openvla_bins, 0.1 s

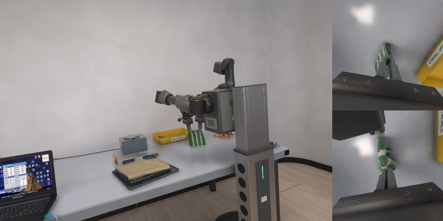R 308 178 1756, 0 100 7, -35 -7 93, 4. L 210 186 1720, 22 96 15, -35 -7 93, 10. Base. Camera 545, -11 -99 -12

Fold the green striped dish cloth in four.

128 132 129 128 128 128 0 128 132 129 128 128 128 14 128 128 128
